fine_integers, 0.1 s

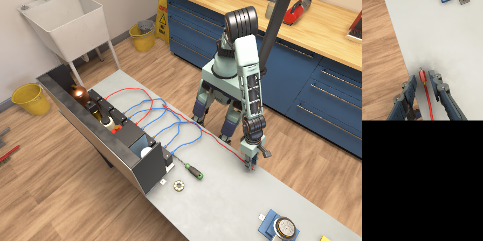R 323 382 38, 2 26 -97, 100 -7 0, 32. Base. Camera 831 409 976, -42 -39 -82, -66 75 -2
32346,38190,3812,-21625,-20062,-2791,3198,0,0,0

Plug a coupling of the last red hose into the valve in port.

32270,38099,2561,-21619,-20082,-2804,3198,17,0,4
